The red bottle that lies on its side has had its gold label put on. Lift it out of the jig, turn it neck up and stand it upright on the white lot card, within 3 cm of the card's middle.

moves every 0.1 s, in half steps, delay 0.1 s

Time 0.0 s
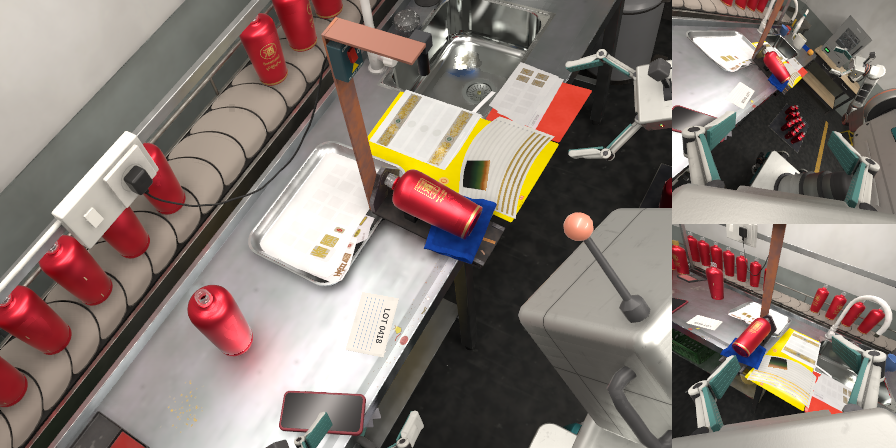C556 R553746459411536526509456590144e645793409 L462747328537548580590460483144e442775217

hold
R490508502496500498500
R476522503490502496495
R454542506480504489500
R434560507473508485495
R418574509465510481500
R406580506461514476494
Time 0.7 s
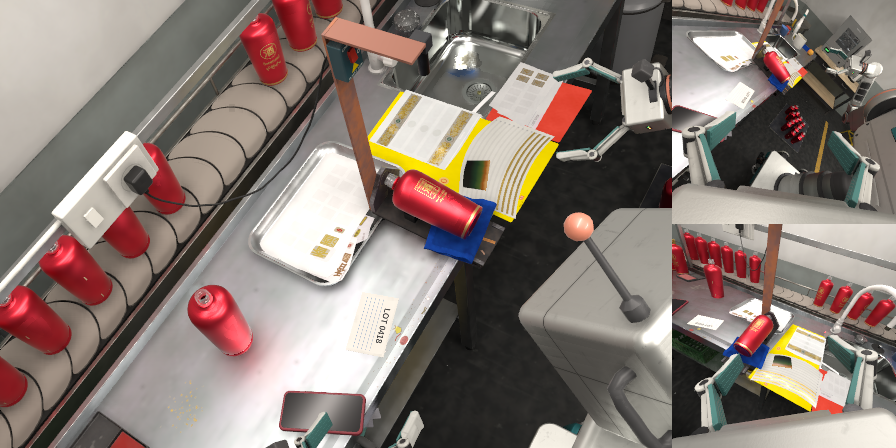C556 R548751460413542525508463593134e645791412 L462747328537548580590460483144e442775217

R402580502457514472500
R402576498457516470496
R406570496457516470500e458422608
R410564493459516470497
R414558491459516468500
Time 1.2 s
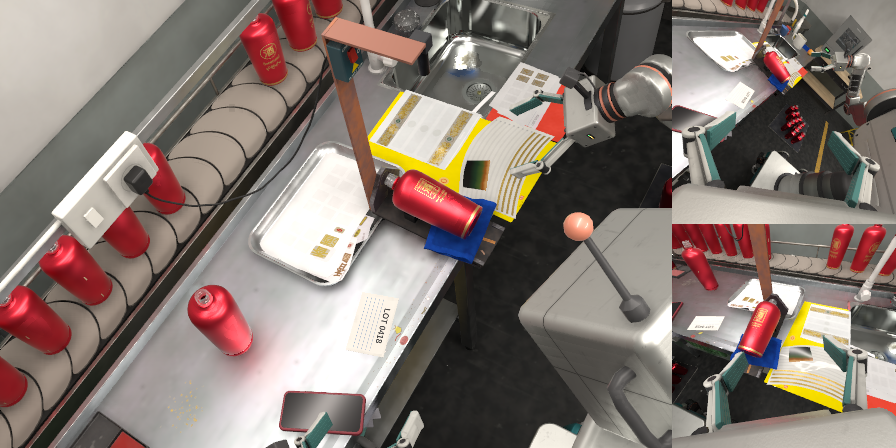C556 R530766461423562517512488598124e642779429 L462747328537548580590460483144e442775217

R420550487459516468500
R430542487461516470500
R442532490465516473500e443400574
R452524492469514477500e446418558
R458518492469514479500e434442548
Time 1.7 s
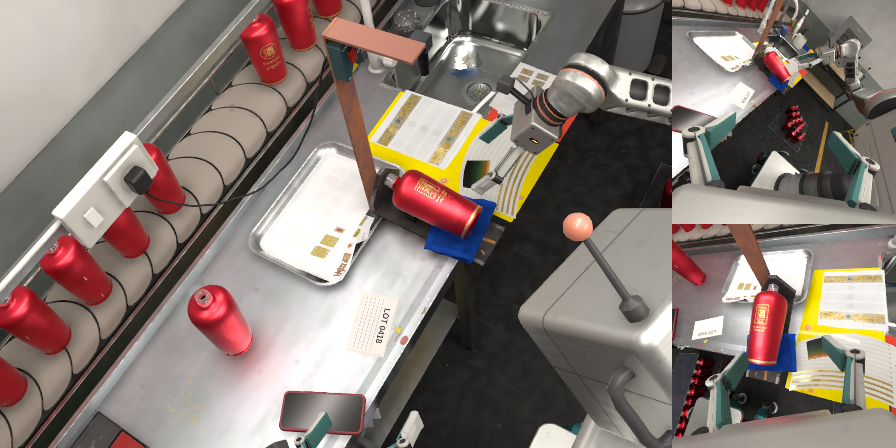C556 R514776458439579506522510597121e630760448 L462747328537548580590460483144e442775217

R458516492469514479500
R456514490467514477500
R454512488463512475500
R454510486461512474500
R460506486463510477500
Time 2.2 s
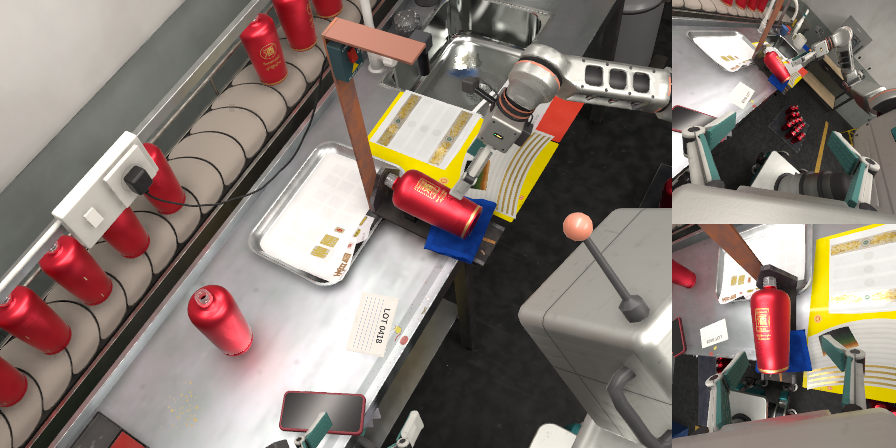C556 R506779457452587493534526590121e615755456 L462747328537548580590460483144e441775217

R466504489467508479500
R476502491477506485500
R484500493484504489500
hold
hold
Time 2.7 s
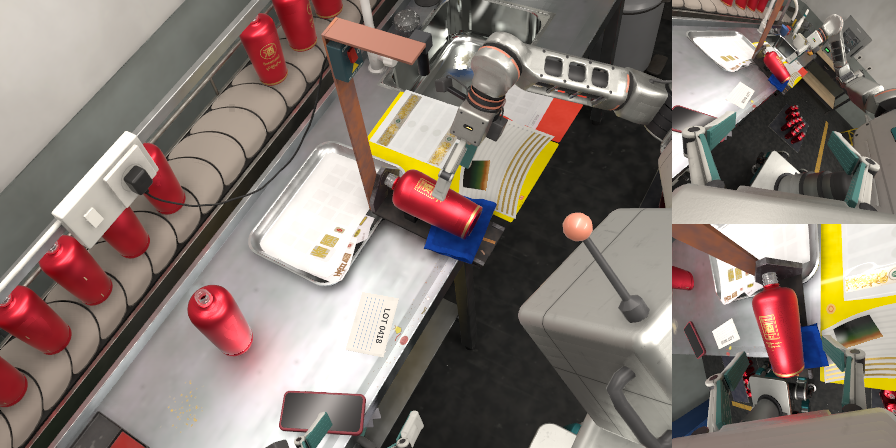C556 R500780455463590477543539582121e600756458 L462747328537548580590460483144e442775217

R498500500498500500500
hold
hold
hold
R494518496500500500490
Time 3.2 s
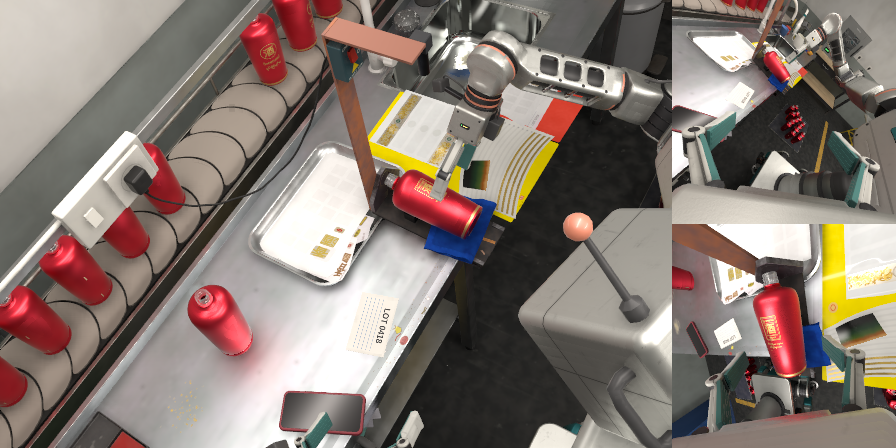C556 R499780454463590475543540581121e599757459 L462747328537548580590460483144e442775217

R486538491500500500482
R477562485
R471574481
R471574481
R473564483
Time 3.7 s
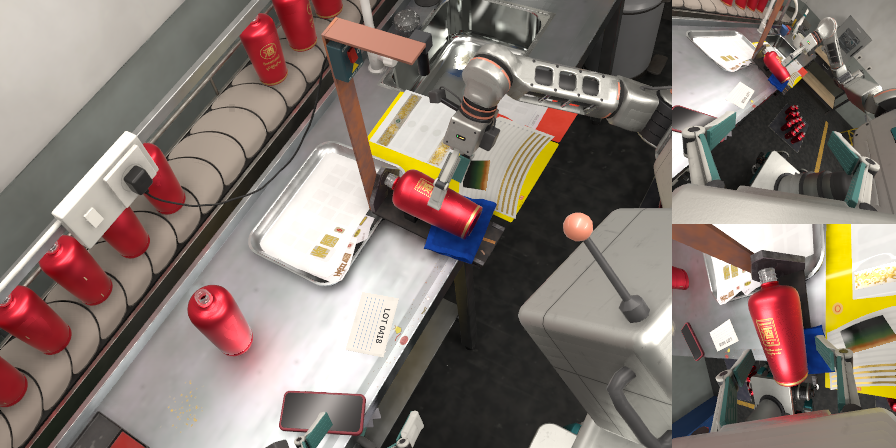C556 R497787453464590475543540581103e598760457 L462747328537548580590460483144e442775217

R480548487
R486532491
R494518496
hold
hold
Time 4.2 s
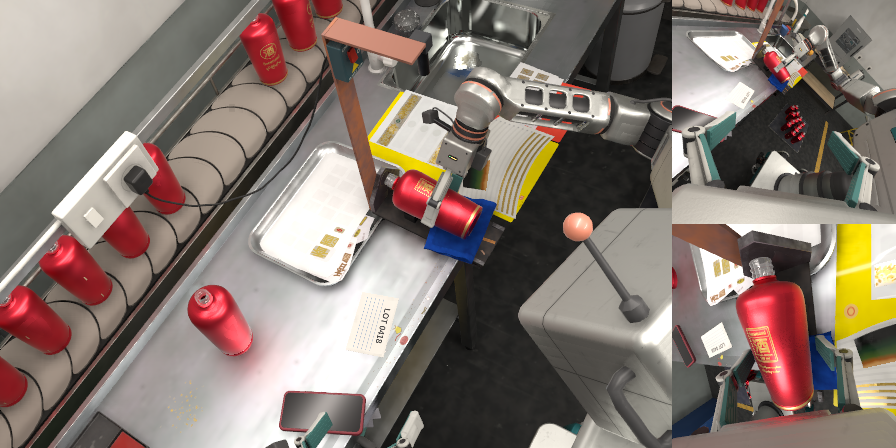C556 R493797450463590475543540581103e596765456 L462747328537548580590460483144e441775217

R500502500500500500464
hold
R500500500
hold
hold
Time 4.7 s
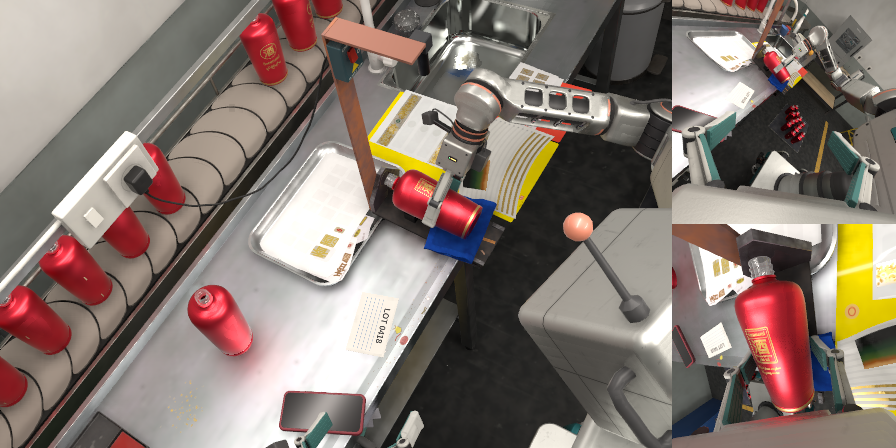C556 R493797450463589475543541581082e596765456 L462747328537548580590460483144e442775217

hold
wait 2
R506490506
R512478508e506494502
R522460511
R528446511
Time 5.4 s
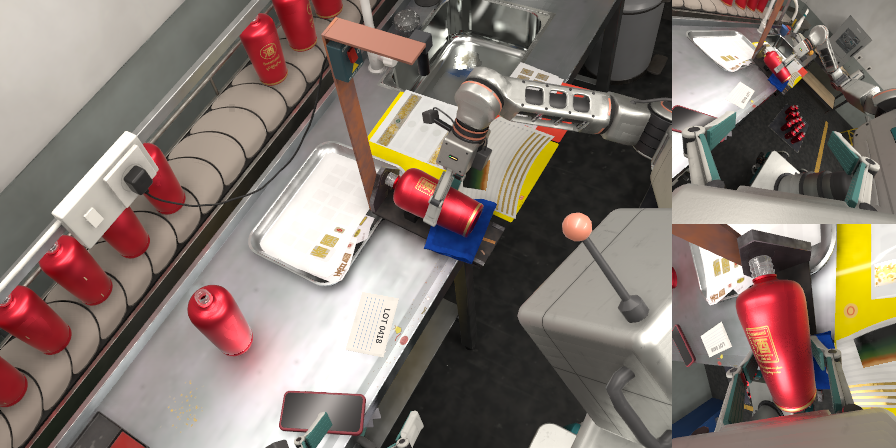C556 R494796450464590475543540581082e596765456 L462747328537548580590460483144e441775217

R530442511
R526446511
R518462507
hold
hold
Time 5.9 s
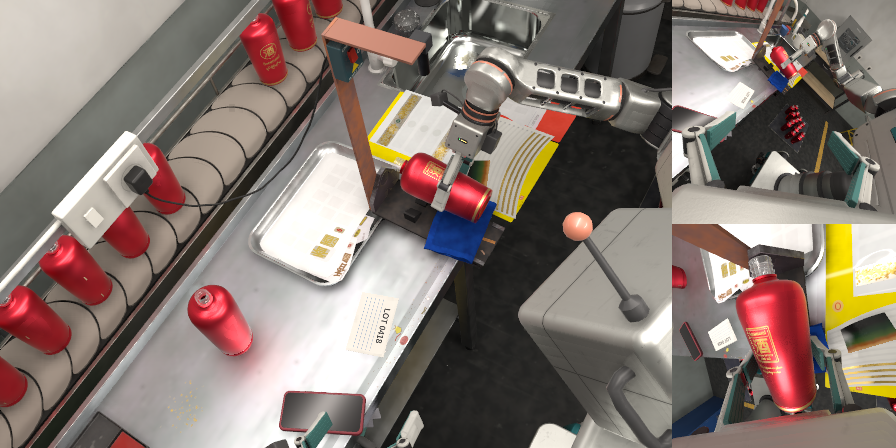C556 R498787452464590475543540581082e599760457 L462747328537548580590460483144e442775217

hold
hold
R496492494504498508500
R491486486507498516500
R483482473513496527500
R477478465517494535500
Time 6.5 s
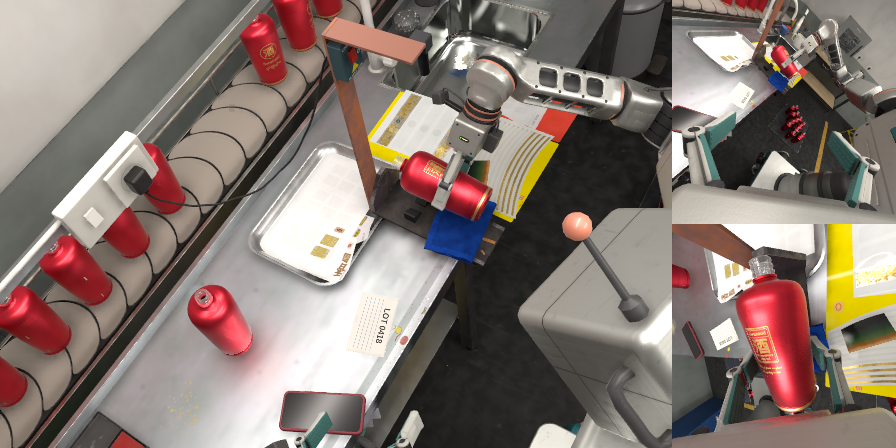C556 R498786452461589476542540581082e600760457 L462747328537548580590460483144e441775217

R472478457518492541500
R468478453518490545500e537550471
R464482449518490545500
R462484447518490547500
R460488442518490547500
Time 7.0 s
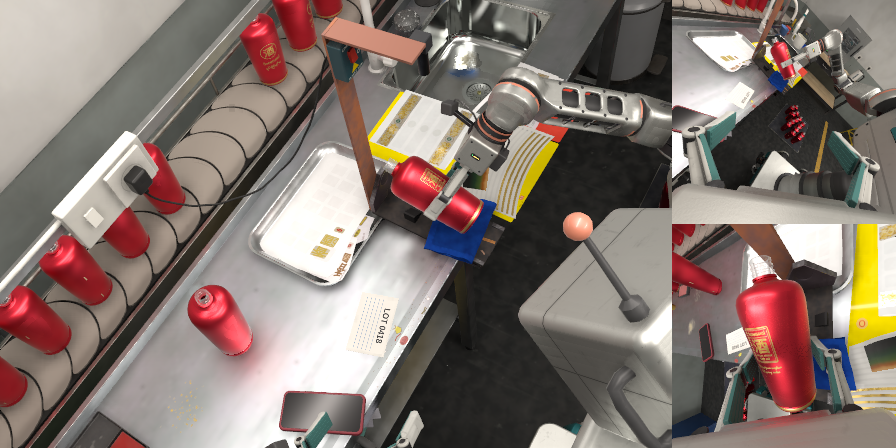C556 R493782444441579483527539588082e607768453 L462747328537548580590460483144e442775217

R458490440518490547500
R454494438518490547500
R452498436518490547500
R449502432518490547500
R447504428518490547500
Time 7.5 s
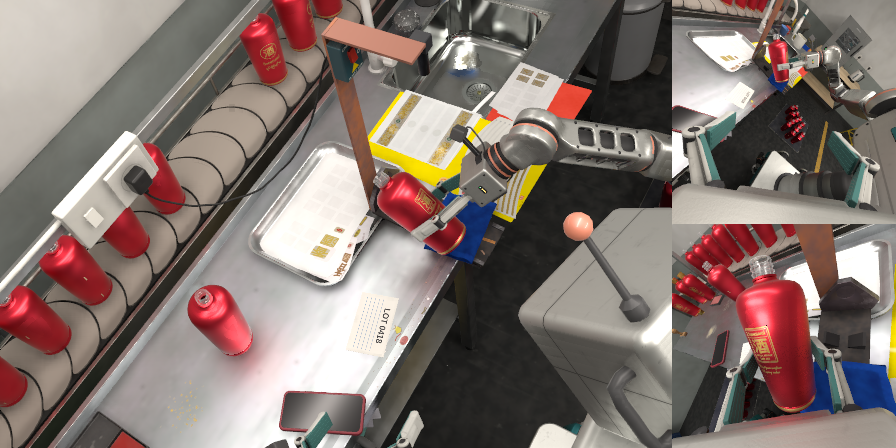C556 R484781433420559487510534594082e611781444 L462747328537548580590460483144e442775217

R445506424518492547500
R441510422518492547500
R437512418520494547500
R433518413520494547500
R427522409520496547500
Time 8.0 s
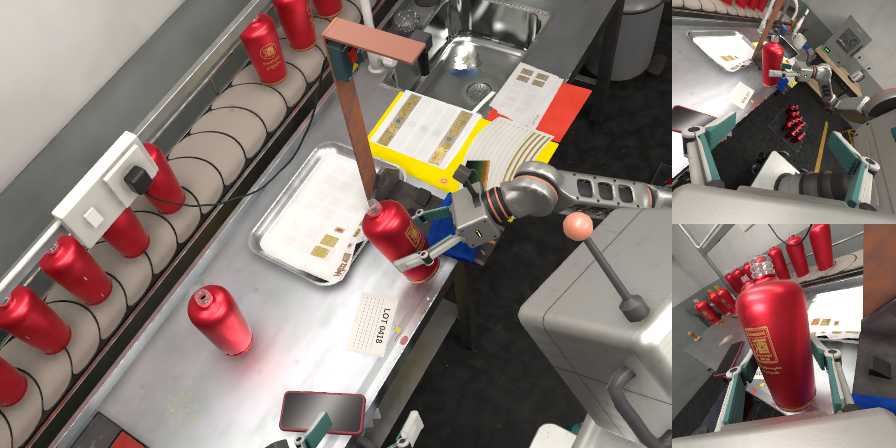C556 R473783419407534488496522597082e610798429 L462747328537548580590460483144e442775217

R425524407520498547500
R427524409520498543500
R435524415519500537500e460554396
R447520432515500527500e463542411
R460518448511500520500e469532423
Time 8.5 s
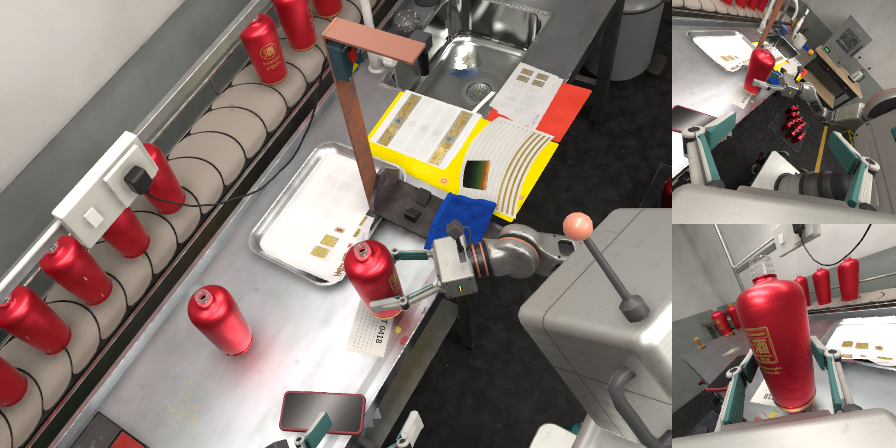C556 R459787402401507489490507599082e603812408 L462747328537548580590460483144e442775217

R475516469e480520445
R487520483
R494520494
R498518498
R500512500
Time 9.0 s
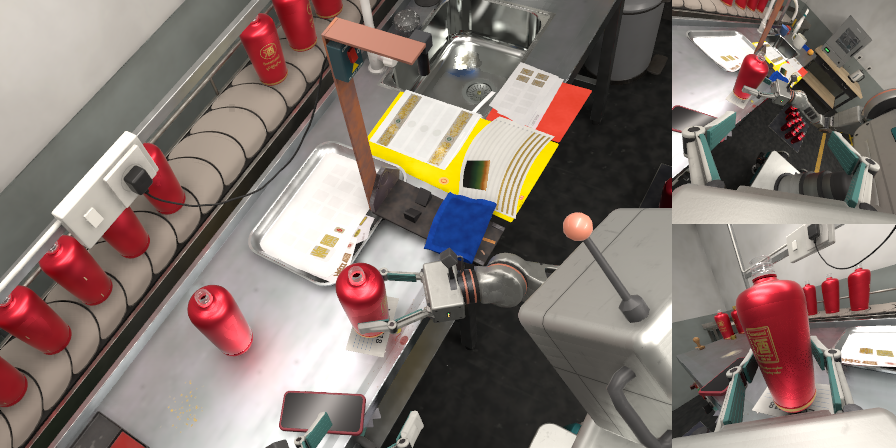C556 R454791396401498490490501599082e600817397 L462747328537548580590460483144e442775217

hold
hold
hold
R500500500500500500530
hold
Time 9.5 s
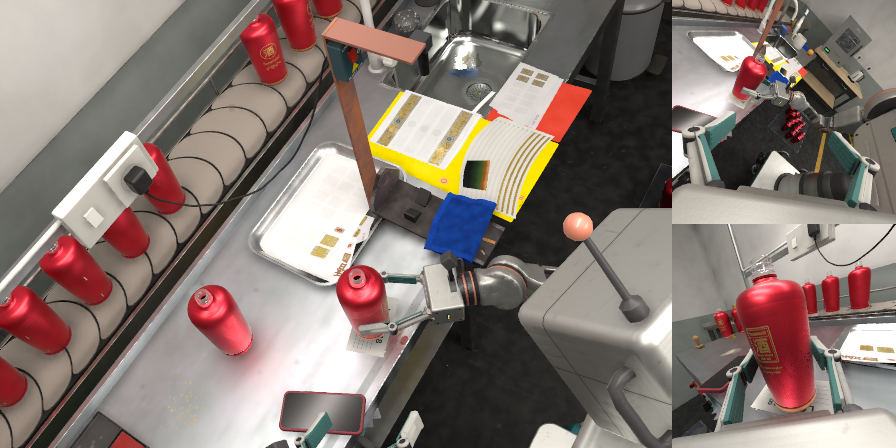C556 R454793396401498490490501599082e600817398 L462747328537548580590460483144e442775217

hold
hold
R504502500500500500518
R520500501
R540496504
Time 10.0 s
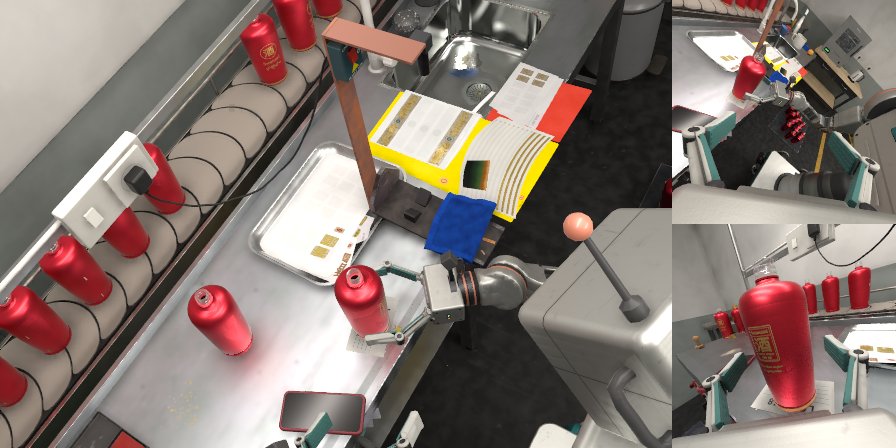C556 R454793396401498490490501599131e600817398 L462747328537548580590460483144e442775217

R564488506
R582478507
R588468507
R586462507
R574460507
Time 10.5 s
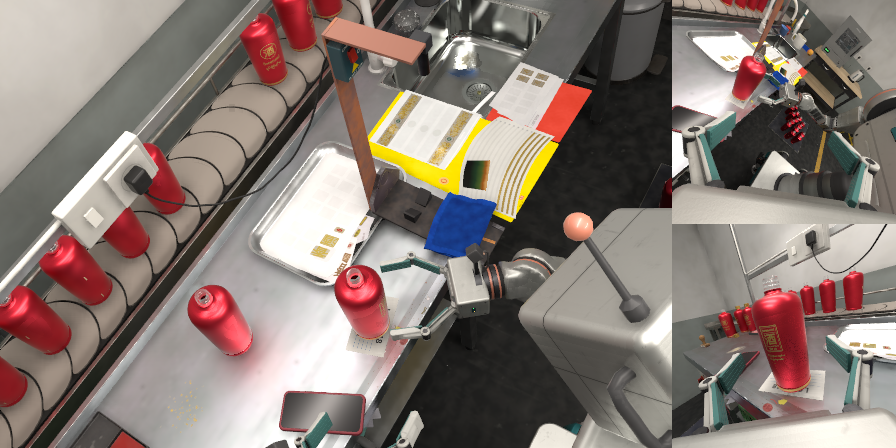C556 R467790397401498490490501599131e611814398 L462747328537548580590460483144e442775217

R558464506
R538474503
hold
hold
hold
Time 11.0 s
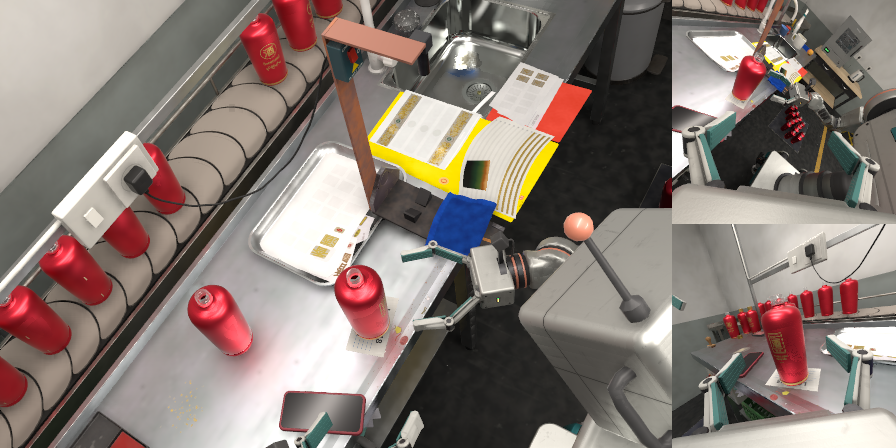C556 R476784398401498490490501599131e621811399 L462747328537548580590460483144e442775217

hold
hold
hold
hold
hold
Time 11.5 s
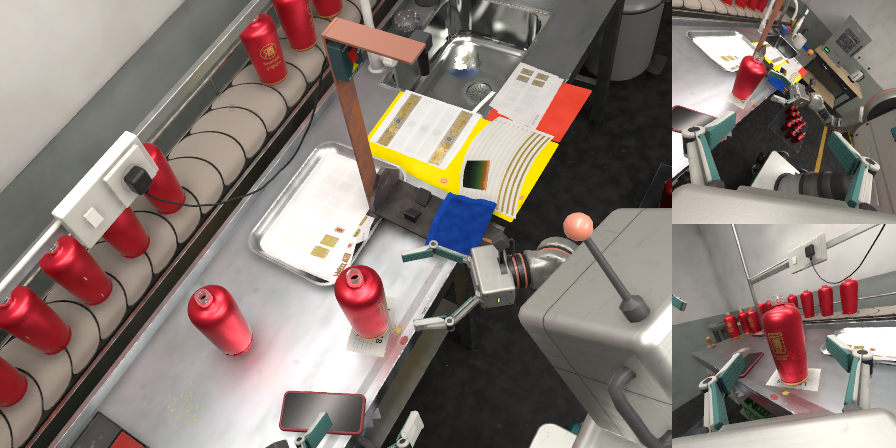C556 R476784398401498490490501599131e622811399 L462747328537548580590460483144e442775217

hold
hold
hold
hold
hold
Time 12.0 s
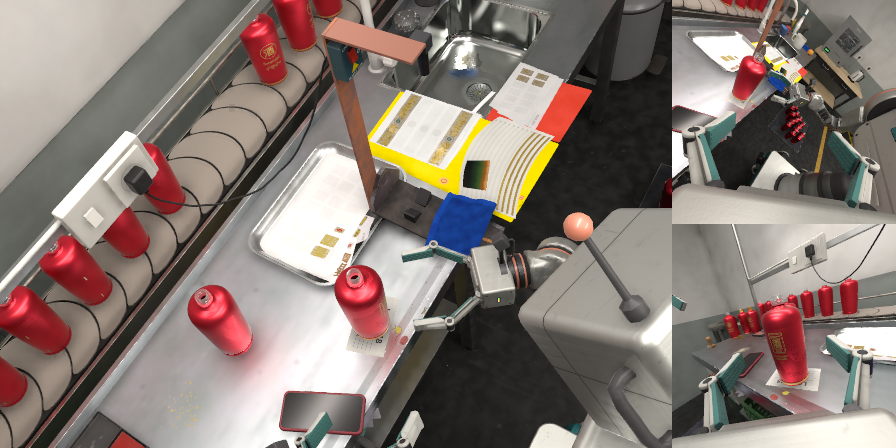C556 R476784398401498490490501599131e622811399 L462747328537548580590460483144e442775217

done
